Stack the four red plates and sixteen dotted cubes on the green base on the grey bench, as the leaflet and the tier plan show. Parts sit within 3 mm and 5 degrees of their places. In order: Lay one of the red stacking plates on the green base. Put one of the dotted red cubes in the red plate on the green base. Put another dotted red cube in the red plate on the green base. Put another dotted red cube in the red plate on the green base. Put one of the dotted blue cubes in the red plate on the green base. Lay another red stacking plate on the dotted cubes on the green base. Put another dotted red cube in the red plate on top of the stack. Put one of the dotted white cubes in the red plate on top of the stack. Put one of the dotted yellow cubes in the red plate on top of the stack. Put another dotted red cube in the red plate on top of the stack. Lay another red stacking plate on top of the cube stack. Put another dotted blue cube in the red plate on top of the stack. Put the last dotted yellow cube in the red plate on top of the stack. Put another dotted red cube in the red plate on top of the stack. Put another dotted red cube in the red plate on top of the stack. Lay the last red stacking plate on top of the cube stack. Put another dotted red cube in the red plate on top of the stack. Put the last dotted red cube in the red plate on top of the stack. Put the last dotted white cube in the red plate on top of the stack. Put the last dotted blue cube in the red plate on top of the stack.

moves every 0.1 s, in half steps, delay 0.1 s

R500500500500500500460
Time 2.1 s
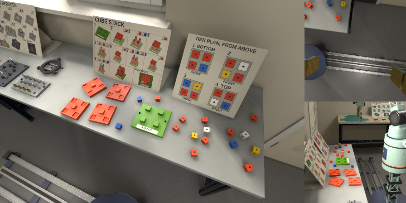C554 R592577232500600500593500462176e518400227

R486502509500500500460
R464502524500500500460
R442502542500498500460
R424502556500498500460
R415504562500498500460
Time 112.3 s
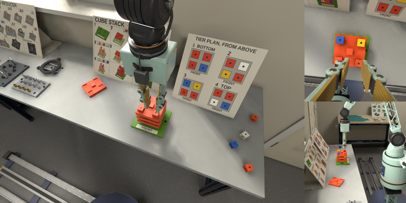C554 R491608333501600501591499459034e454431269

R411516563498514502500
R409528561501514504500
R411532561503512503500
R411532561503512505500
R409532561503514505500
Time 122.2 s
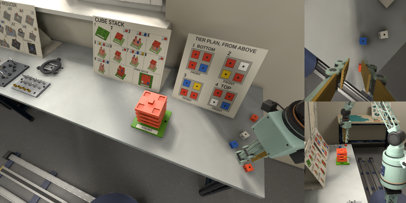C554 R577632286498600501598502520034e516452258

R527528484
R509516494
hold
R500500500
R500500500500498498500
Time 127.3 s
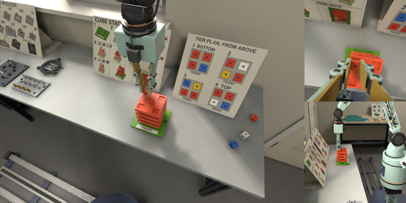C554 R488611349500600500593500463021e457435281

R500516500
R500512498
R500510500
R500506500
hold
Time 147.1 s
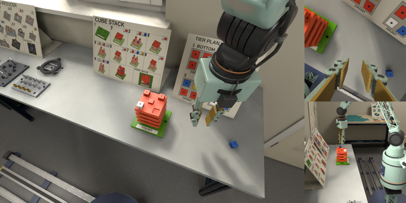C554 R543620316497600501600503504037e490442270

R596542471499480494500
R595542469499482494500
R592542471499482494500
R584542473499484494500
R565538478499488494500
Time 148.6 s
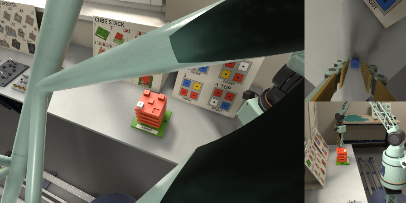C554 R574643305499600500596501526037e519459274

R500512500502500498477
R500504500
hold
R500502500
hold
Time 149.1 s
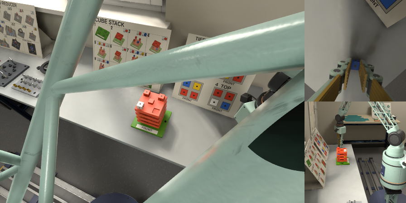C554 R574645306500600500596500526021e520460274

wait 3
R496474501
R488446503500504500500
R463426510500510500500
R438428518498514502500
R417436522498518502500
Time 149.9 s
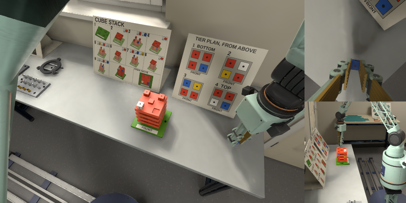C554 R569633307501600501598499521021e507450271

R406452527498522502500
R400464530499524504500
R398468531501524504500
R398470531501524506500
R396470529501524506500
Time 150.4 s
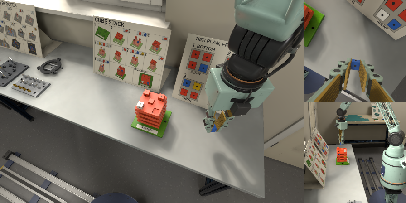C554 R543621315503600500600497500021e485440271

R398470529501524506500
R398468529501524506500
R398470531501524506500
R398470531501524506500
R402476528501522506500
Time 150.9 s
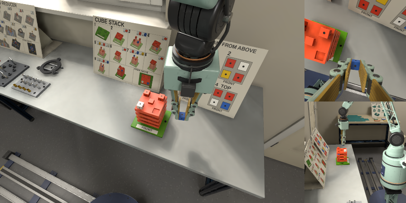C554 R515612323503600500597497477021e466433268

R411482526501520506500
R434498519502516508500
R459508511502510508500
R485508505501504506500
R497502503
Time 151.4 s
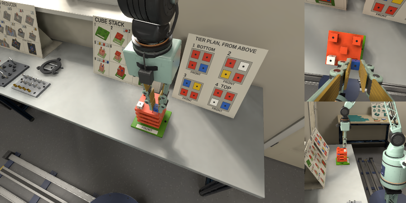C554 R497610329501600500593499463021e458431269

hold
hold
R500508500
R500514500
R500516500
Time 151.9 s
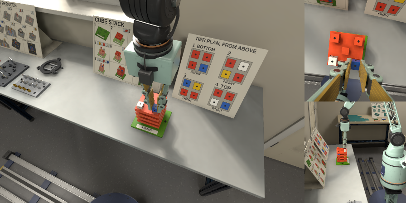C554 R497611329500600500593500463021e460432270

R500512498
R500510500
R500506500
hold
hold
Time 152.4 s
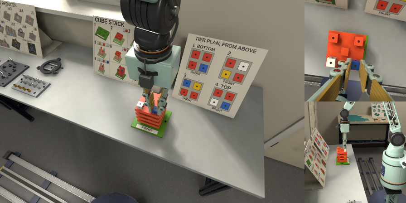C554 R497614329500600500593500463021e461433271

R500500500500500500512
hold
hold
hold
R500498500
R500484500
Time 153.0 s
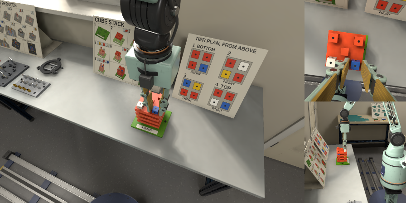C554 R497614329500600500593500463034e461433271

R498468500
R496446501
R493432506500500500526
R480420513
R470418521
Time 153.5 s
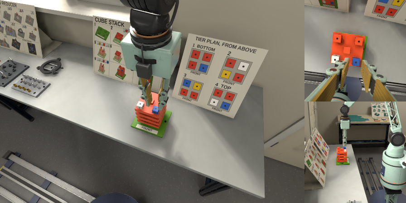C554 R496601329501600501593500463034e452428260

R469430519
R479448515
R490474508
R497492503
hold
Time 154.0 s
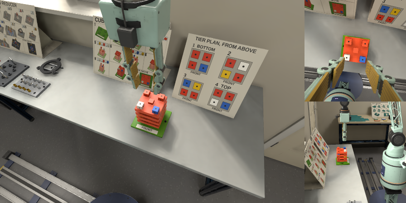C554 R490586333501600500593499463060e446426254

hold
hold
hold
hold
hold
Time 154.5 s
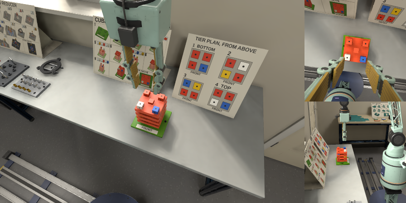C554 R490587333500600500593500463060e447426254

hold
hold
hold
hold
hold
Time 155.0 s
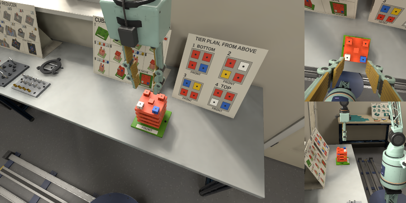C554 R490587333500600500593500463060e447426254

done
